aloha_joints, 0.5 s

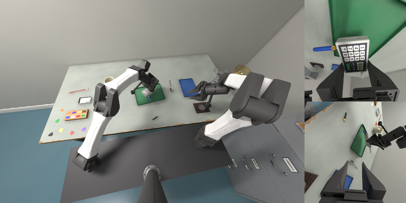R joints -35 5 125 47 39 16, 331 -320 177, 47 62 -63, 55 35 76, 40. L joints 37 61 45 45 71 -21, 500 -86 85, 17 -54 -83, 90 43 -10, 65. Camera 19 -12 729, 49 -9 -87, -18 -98 0
[0.650, 1.069, 0.790, 0.777, 1.237, -0.362, 0.86, -0.614, 0.089, 2.188, 0.827, 0.678, 0.279, 0.54]

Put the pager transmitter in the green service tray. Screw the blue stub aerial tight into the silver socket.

[0.600, 1.064, 0.790, 0.844, 1.282, -0.665, 0.73, -0.621, 0.085, 2.166, 0.860, 0.678, 0.260, 0.54]
